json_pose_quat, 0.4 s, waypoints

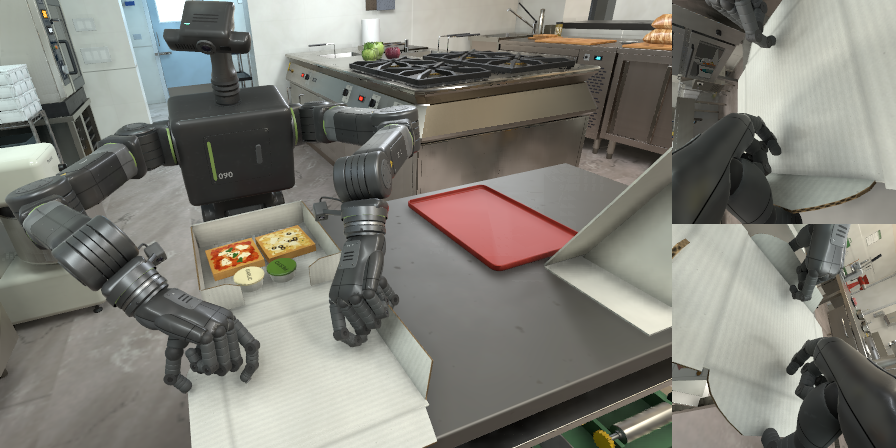R 741 -133 857, 35 0 -94, 32 94 12, 45, tips 14 4 116, 15 84 116, 6 44 74, -10 40 66, -21 39 60. L 744 91 866, 31 33 -89, -54 83 13, 26, tips 14 -17 108, 17 -73 107, 6 -43 69, -10 -41 61, -21 -40 55. Base. Camera 1168 -98 1279, -85 28 -46, 34 94 -6
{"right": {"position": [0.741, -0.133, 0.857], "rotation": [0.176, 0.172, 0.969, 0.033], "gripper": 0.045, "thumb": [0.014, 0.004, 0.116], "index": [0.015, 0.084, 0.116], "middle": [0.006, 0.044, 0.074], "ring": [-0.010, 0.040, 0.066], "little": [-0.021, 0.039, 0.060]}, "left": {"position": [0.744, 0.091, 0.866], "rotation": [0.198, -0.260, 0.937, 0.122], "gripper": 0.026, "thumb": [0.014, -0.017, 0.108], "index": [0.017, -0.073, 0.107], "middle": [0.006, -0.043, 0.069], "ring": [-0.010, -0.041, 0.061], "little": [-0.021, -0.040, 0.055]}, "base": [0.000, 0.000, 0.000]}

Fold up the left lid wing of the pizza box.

{"right": {"position": [0.741, -0.127, 0.859], "rotation": [0.176, 0.172, 0.969, 0.037], "gripper": 0.027, "thumb": [0.017, 0.016, 0.113], "middle": [0.006, 0.044, 0.075]}, "left": {"position": [0.743, 0.080, 0.867], "rotation": [0.180, -0.299, 0.934, 0.069], "gripper": 0.027, "thumb": [0.017, -0.017, 0.105], "index": [0.017, -0.076, 0.107], "middle": [0.006, -0.043, 0.075], "ring": [-0.010, -0.040, 0.066], "little": [-0.020, -0.039, 0.060]}}
